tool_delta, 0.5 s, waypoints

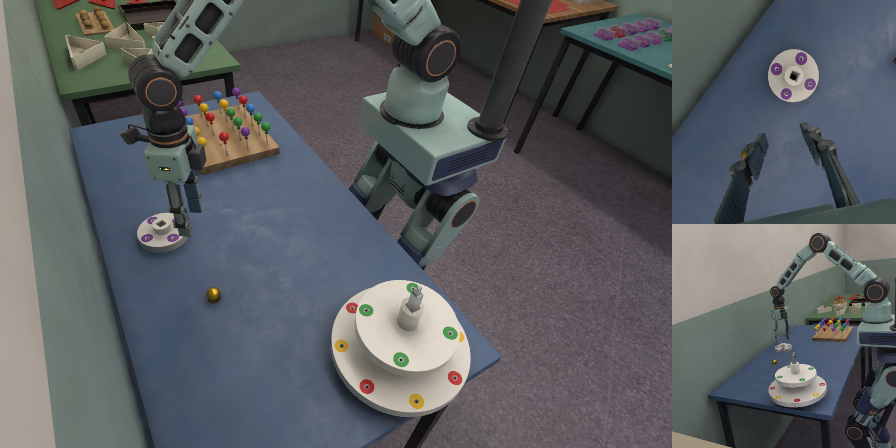R -254 586 598, 1 100 0, 3 0 100, 58. Base. Camera 701, 5 70 71, 100 -7 0

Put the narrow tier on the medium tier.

R591545528500501494500 B500500500
